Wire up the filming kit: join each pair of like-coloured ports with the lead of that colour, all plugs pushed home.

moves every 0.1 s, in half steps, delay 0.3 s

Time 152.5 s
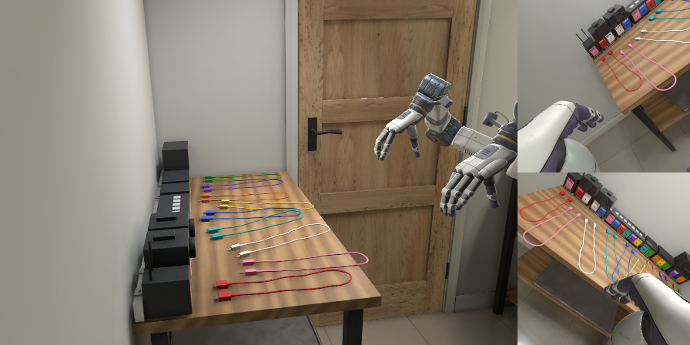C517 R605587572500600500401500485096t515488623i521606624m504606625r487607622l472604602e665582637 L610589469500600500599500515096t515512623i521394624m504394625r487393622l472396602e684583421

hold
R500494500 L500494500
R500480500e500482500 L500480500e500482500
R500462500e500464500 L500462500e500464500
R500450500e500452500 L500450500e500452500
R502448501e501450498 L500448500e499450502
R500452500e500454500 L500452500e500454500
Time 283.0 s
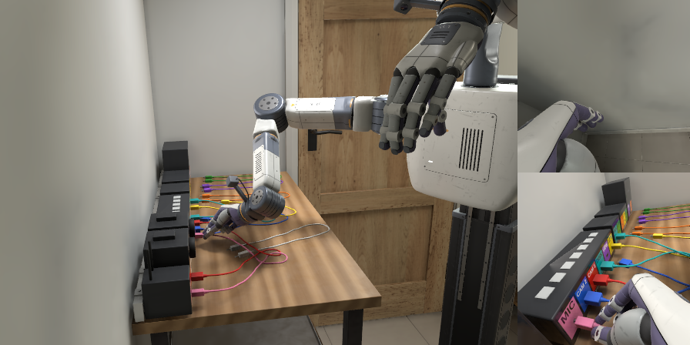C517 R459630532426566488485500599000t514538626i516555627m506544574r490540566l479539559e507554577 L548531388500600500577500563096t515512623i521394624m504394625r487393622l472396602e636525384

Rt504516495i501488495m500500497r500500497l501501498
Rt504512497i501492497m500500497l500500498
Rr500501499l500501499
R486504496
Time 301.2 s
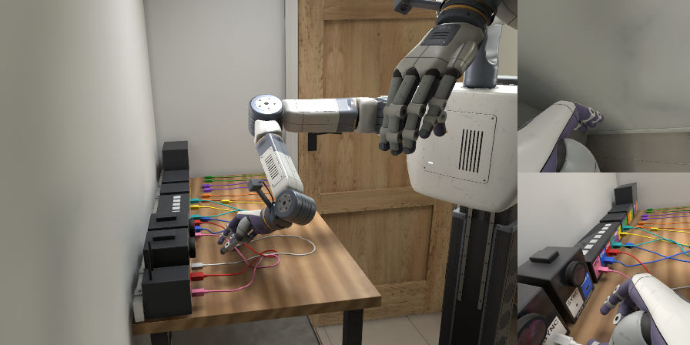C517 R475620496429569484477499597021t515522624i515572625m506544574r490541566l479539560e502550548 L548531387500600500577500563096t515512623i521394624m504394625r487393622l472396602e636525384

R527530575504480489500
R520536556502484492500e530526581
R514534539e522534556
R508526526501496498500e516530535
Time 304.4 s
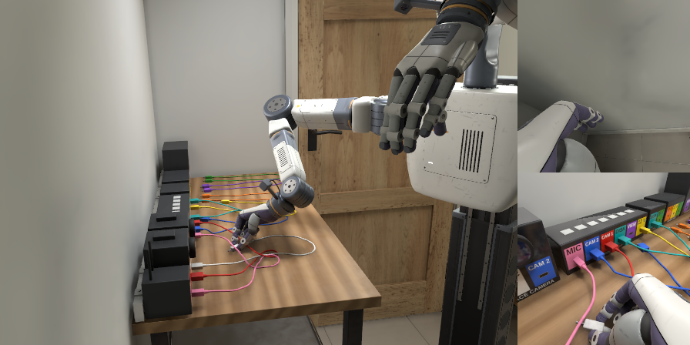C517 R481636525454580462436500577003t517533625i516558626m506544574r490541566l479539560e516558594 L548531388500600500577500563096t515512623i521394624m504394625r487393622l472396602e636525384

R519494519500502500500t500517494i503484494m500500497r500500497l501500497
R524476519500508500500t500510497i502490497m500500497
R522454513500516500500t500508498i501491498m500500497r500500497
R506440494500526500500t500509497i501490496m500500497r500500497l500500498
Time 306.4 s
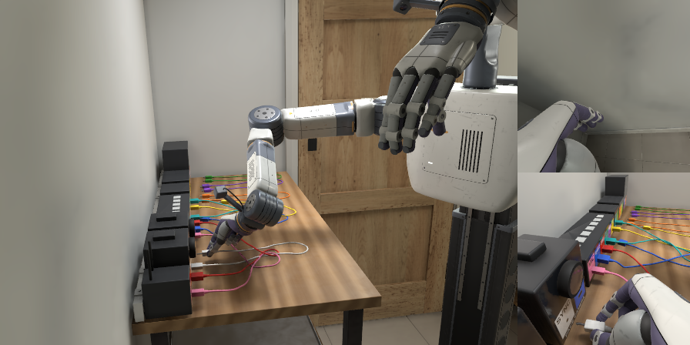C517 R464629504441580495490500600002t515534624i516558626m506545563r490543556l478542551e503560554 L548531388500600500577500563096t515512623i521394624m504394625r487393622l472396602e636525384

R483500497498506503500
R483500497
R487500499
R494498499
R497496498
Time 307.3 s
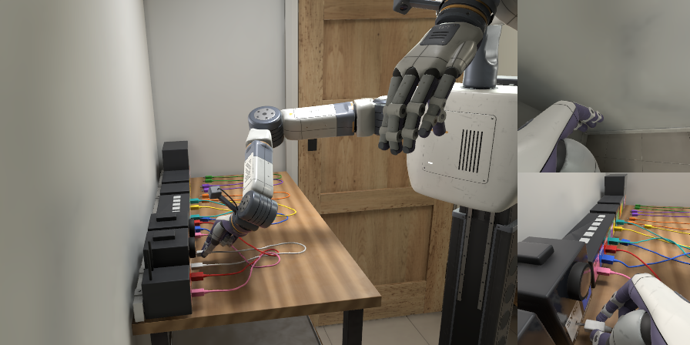C517 R461629503439579495492500600002t515534624i516558626m506545563r490543556l478542551e503560553 L548531388500600500577500563096t515512623i521394624m504394625r487393622l472396602e636525384

R493498500t503510497i502489496
R491502499t503512497i502487496
R491504499t504514496i503485495
Rt505515495i503484494
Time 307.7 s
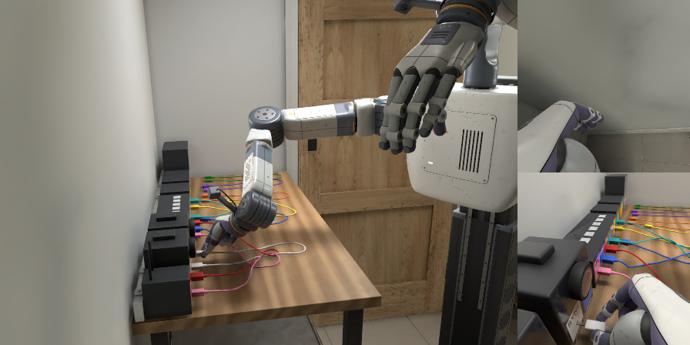C517 R461629503439579495493500600002t514535624i516558626m506545563r490543556l478542551e503560553 L548531388500600500577500563096t515512623i521394624m504394625r487393622l472396602e636525384

Rt505517494i503482492
Rt505519493i502480491
hold
R500500500t506519493i503481492
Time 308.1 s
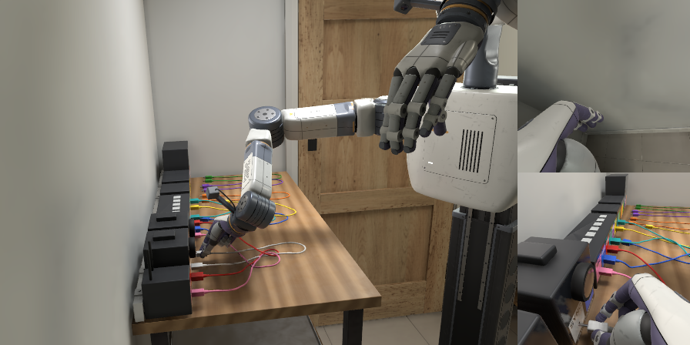C517 R460629504439579495493500600001t513535624i517557626m506545563r490543556l478542551e503560553 L548531388500600500577500563096t515512623i521394624m504394625r487393622l472396602e636525384

R507500500t504514496i502487495
R512498500t503509497i501492497
R516498500
R515498502
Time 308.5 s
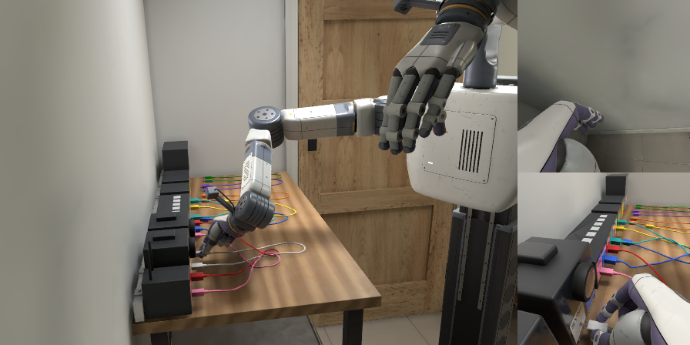C517 R460629504439579495493500600001t515535624i516557625m506545563r490543556l478542551e503560553 L547531388500600500577500563096t515512623i521394624m504394625r487393622l472396602e636525384

R512500503
hold
R504500500
hold
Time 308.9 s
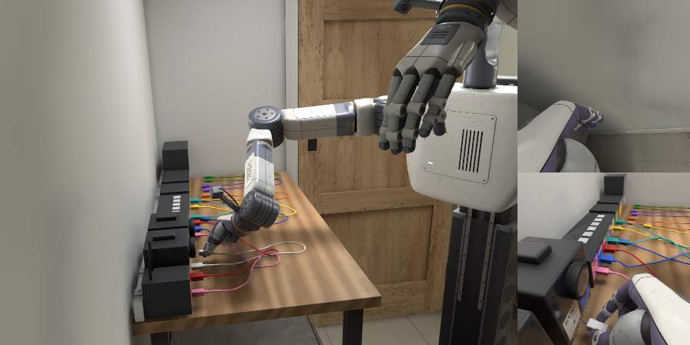C517 R462629504439579495492500600002t516534624i516557625m506545563r490543556l478542551e503560553 L548531388500600500577500563096t515512623i521394624m504394625r487393622l472396602e636525384

hold
hold
R491502499502490501500e500490504
R482502499502480501500
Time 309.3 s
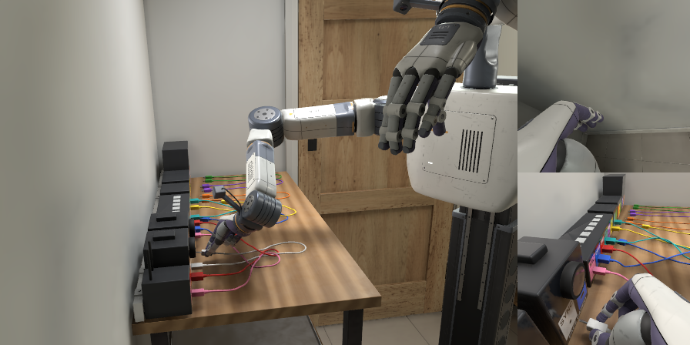C517 R463629504439579495492500600002t516534624i516557625m506545563r490543556l478542551e503560553 L548531388500600500577500563096t515512623i521394624m504394625r487393622l472396602e636525384

R484500500500482500500
R488500500t500509498
R494498499
hold
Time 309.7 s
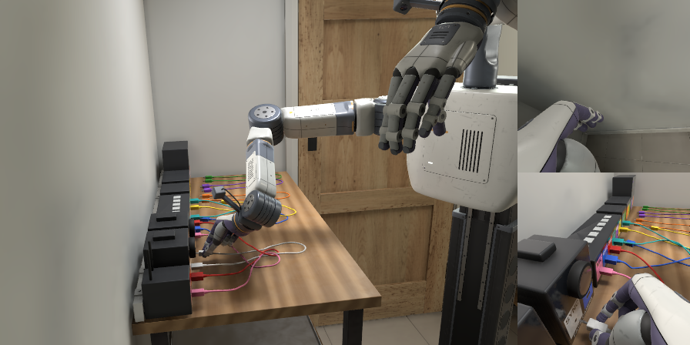C517 R461629503440579491484499599002t516534624i516557625m506545563r490543556l478542551e503559554 L548531387500600500577500563096t515512623i521394624m504394625r487393622l472396602e636525384

R498500499
R497504501
R496502500
R494500499
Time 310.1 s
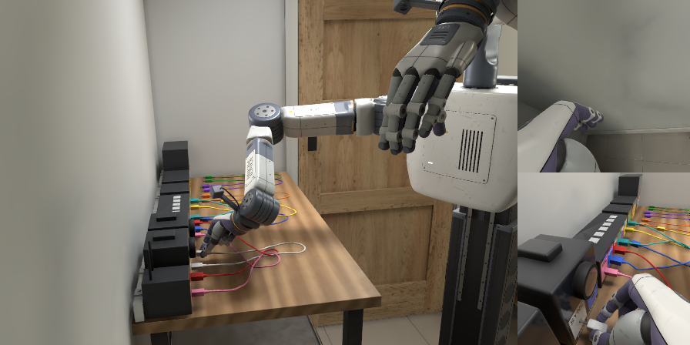C517 R460629503440579489483500598002t515534625i516557625m506545563r490543556l478542551e503558555 L548531388500600500577500563096t515512623i521394624m504394625r487393622l472396602e636525384

R492500498t503510497i502490497
R491502499t503512496i502488496
R491502499t504514496i502486495
Rt503515495i502484494
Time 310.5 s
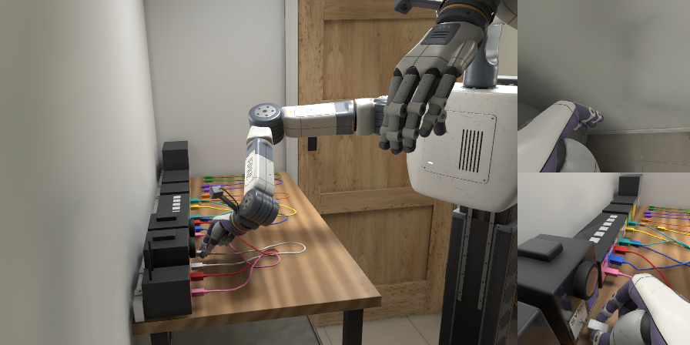C517 R460629503440579489483500598002t514534624i516557625m506545563r490543556l478542551e503558555 L548531388500600500577500563096t515512623i521394624m504394625r487393622l472396602e636525384

Rt504517494i503482493
Rt505519493i504480492
hold
R497500498
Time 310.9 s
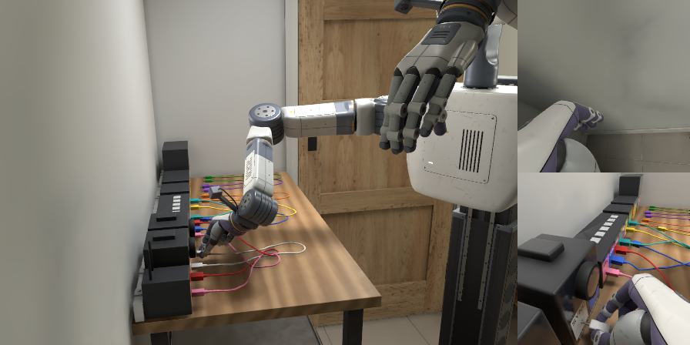C517 R459629503440579490482500598001t514535624i516557625m506545563r490543556l478542551e503558555 L548531388500600500577500563096t515512623i521394624m504394625r487393622l472396602e636525384

R504500498i497480491
R513498498t508512497i495486494
R516498500t507507498i492492496m500500499
R514500504
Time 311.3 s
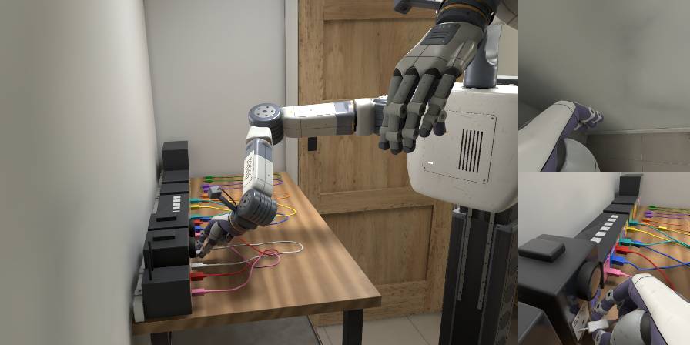C517 R459629503440579489483500598000t512536624i524555626m506545563r490543556l478542551e503558555 L547531388500600500577500563096t515512623i521394624m504394625r487393622l472396602e636525384

R512502503i497491497
R508502502t503511497i500492498
hold
hold
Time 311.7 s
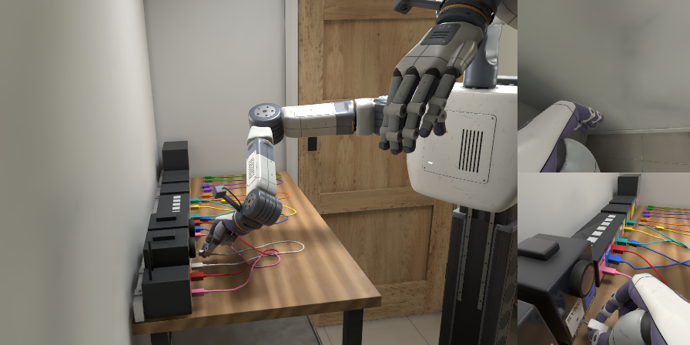C517 R462629503440579489482500598003t517533625i516557625m506545562r490543556l478542551e503558555 L548531388500600500577500563096t515512623i521394624m504394625r487393622l472396602e636525384

Rt500509498m500500501
Ri502490496
R498500499500498500500
R493498500500484496500
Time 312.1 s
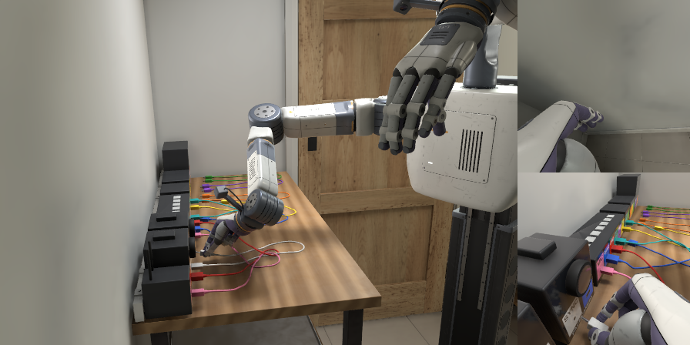C517 R462629504440579489483500598002t518535624i516558626m506545562r490543556l478542551e503558556 L548531388500600500577500563096t515512623i521394624m504394625r487393622l472396602e636525384

R489498503501474494500
R488498504500478496500
R490498501
R492498498
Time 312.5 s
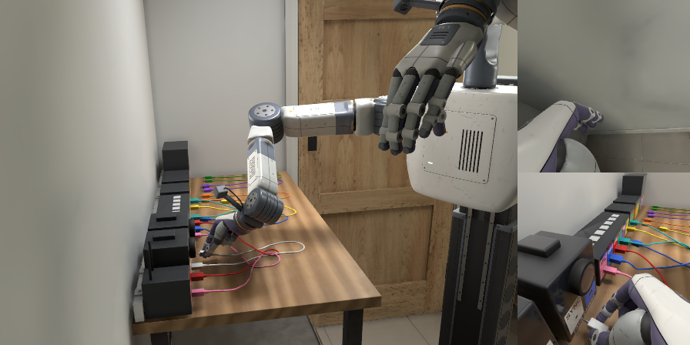C517 R462629503442580486476500597002t517534625i516557625m506545563r490543556l478542551e503558557 L547531387500600500577500563096t515512623i521394624m504394625r487393622l472396602e636525384

R495498497t499510497
R498502499
R497504501
R497502501
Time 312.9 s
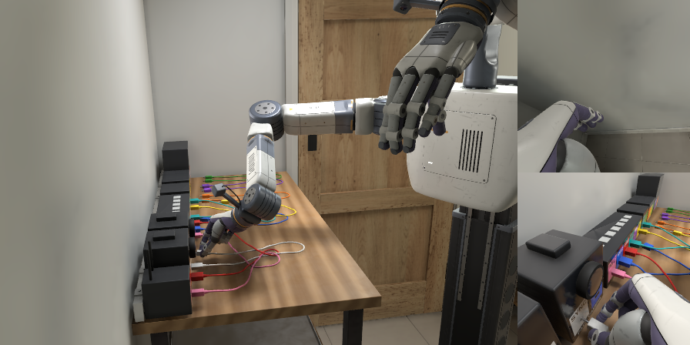C517 R460629503444581482469500595002t517534625i516557625m506545563r490543556l478542551e503557560 L548531388500600500577500563096t515512623i521394624m504394625r487393622l472396602e636525384

R496498500
R494498499
R491500499t502510497i501490497
Rt504512496i502488496
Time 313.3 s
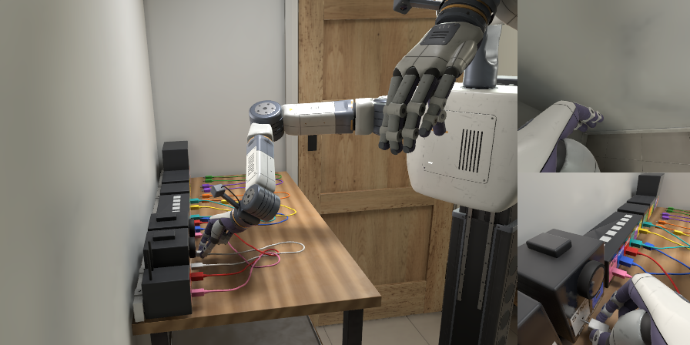C517 R459629503444581482470500595002t515534625i516558625m506545563r490543556l478542551e503557560 L548531388500600500577500563096t515512623i521394624m504394625r487393622l472396602e636525384

R494502499500500500500t504514495i502486495
Rt505515495i503483494
Rt505517494i503482493
Rt505518494i504480492
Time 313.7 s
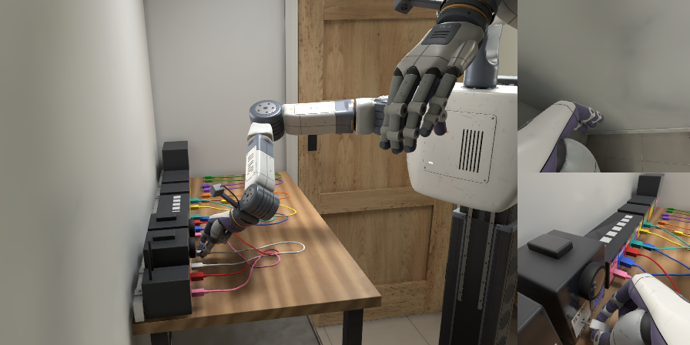C517 R459629504444581482470500595002t514535624i516558626m506545563r490543556l478542551e503557560 L548531388500600500577500563096t515512623i521394624m504394625r487393622l472396602e636525384

R497500498
R502500497
R509498496t506518493i498480491
R514498499t506513496i496485494
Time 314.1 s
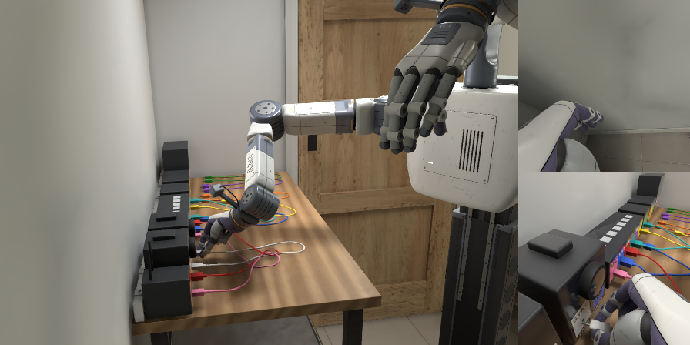C517 R459629504445581482470500595001t514535624i519557626m506545563r490543556l478542551e503557560 L548531388500600500577500563096t515512623i521394624m504394625r487393622l472396602e636525384

R515500502t506508498i493491496m500500499
R514500504
Ri498491496
Ri501492497
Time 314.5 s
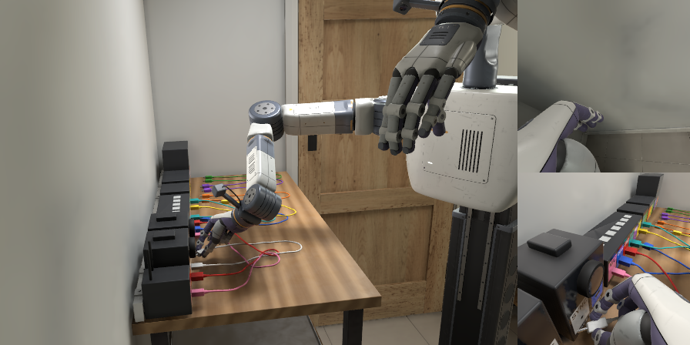C517 R461629503444581482470500595000t513536624i523556626m506545563r490543556l478542551e503557560 L547531387500600500577500563096t515512623i521394624m504394625r487393622l472396602e636525384

R500500500
Rt500510497
hold
R503500499
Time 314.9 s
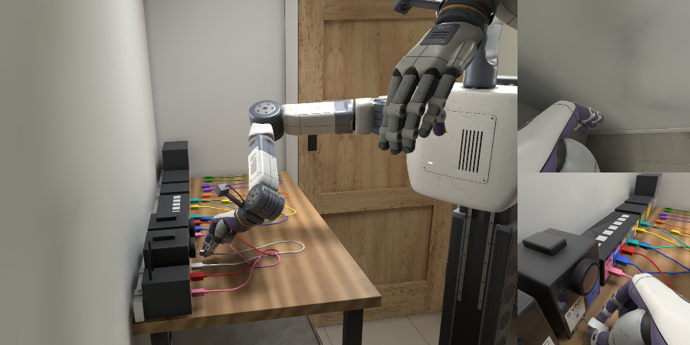C517 R462629503444581482470500595002t518534625i516557625m506545562r490543556l478542551e503557561 L547531388500600500577500563096t515512623i521394624m504394625r487393622l472396602e636525384

R511502502t500508498i500492498m500500501
R521504503500502500500t500507498m500499502r500499501
R533508504500510500500i500493498l501499501
R540512503501518503500m500500502
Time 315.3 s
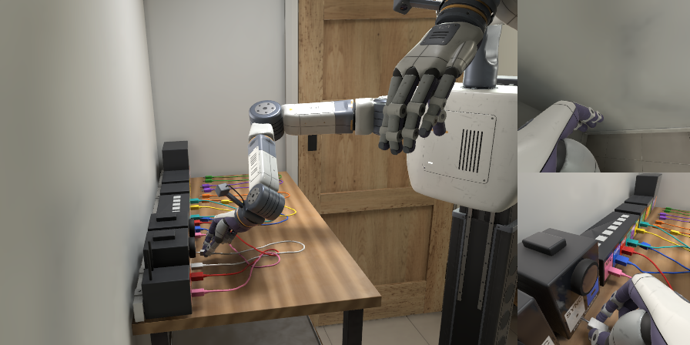C517 R462629503444581482470500595002t517534625i517558625m506545562r490543556l478542551e503557561 L548531388500600500577500563096t515512623i521394624m504394625r487393622l472396602e636525384

R538518502501522503500t500506498m500500502r500500501l501499502
R534524502501520503500r500500501
R521524501499514502500r500500501
R511520502
